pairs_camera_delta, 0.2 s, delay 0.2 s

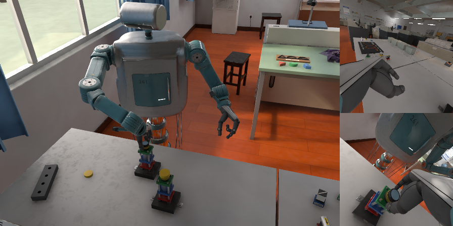R -113 142 1242, 5 83 56, 37 -53 76, 28, tips 15 17 124, 15 77 125, 7 43 74. L 244 97 1204, -42 89 -20, -83 -29 49, 11, tips 15 -28 124, 15 -66 125, 6 -44 74. Base. Camera 1770, -4 -83 -55

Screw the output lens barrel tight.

R: position x=+0 y=-1 z=-1 rotation rx=-1.1 ry=-17.6 rz=-10.7 grip=-8 thumb thumb_x=+0 thumb_y=+6 thumb_z=+0 index index_x=+0 index_y=-6 index_z=+0 middle middle_x=+0 middle_y=+0 middle_z=+0 | L: position x=+0 y=+0 z=+0 rotation rx=+0.0 ry=+0.0 rz=+0.1 grip=+1 thumb thumb_x=+0 thumb_y=+0 thumb_z=+0 index index_x=+0 index_y=+0 index_z=+0 middle middle_x=+0 middle_y=+0 middle_z=+0 | base forward=+0 left=+0 turn_left=+0.0
